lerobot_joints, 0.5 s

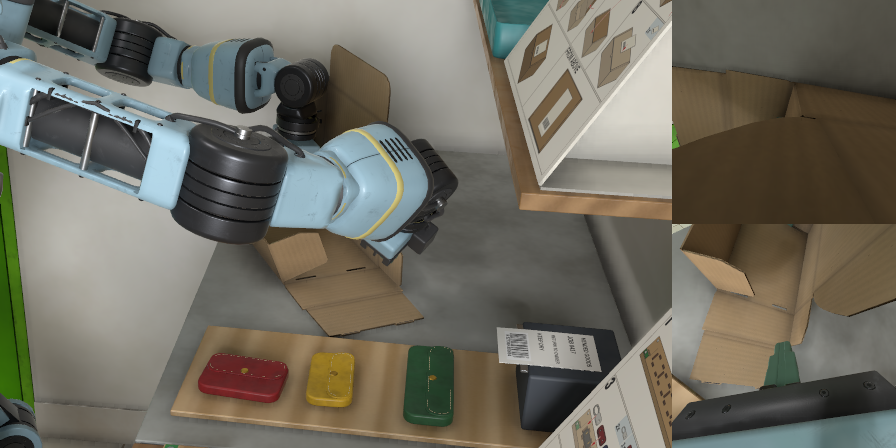R joints 95 44 -91 75 115 -53 -106, 592 -207 79, 13 59 -80, 81 40 43, 0. L joints 79 16 -64 67 60 -95 44, 552 118 15, -9 0 -100, -1 -100 0, 2. Torso joints 454. Base. Camera 78 -1292 694, 33 84 -43, 94 -35 4
{"right_j1.pos": 95.5, "right_j2.pos": 44.0, "right_j3.pos": -90.9, "right_j4.pos": 74.8, "right_j5.pos": 115.3, "right_j6.pos": -53.2, "right_j7.pos": -105.6, "right_grip.pos": 0, "left_j1.pos": 79.1, "left_j2.pos": 15.6, "left_j3.pos": -64.4, "left_j4.pos": 67.2, "left_j5.pos": 59.6, "left_j6.pos": -95.1, "left_j7.pos": 43.9, "left_grip.pos": 2, "t1.pos": 454.0, "forward.pos": 0.0, "left.pos": 0.0, "turn_left.pos": 0.0}

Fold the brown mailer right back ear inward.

{"right_j1.pos": 88.4, "right_j2.pos": 30.8, "right_j3.pos": -80.5, "right_j4.pos": 44.7, "right_j5.pos": 126.1, "right_j6.pos": -65.0, "right_j7.pos": -135.5, "right_grip.pos": 0, "left_j1.pos": 78.5, "left_j2.pos": 15.2, "left_j3.pos": -64.5, "left_j4.pos": 65.2, "left_j5.pos": 59.8, "left_j6.pos": -94.1, "left_j7.pos": 42.8, "left_grip.pos": 0, "t1.pos": 453.3, "forward.pos": 0.1, "left.pos": 0.0, "turn_left.pos": 0.0}
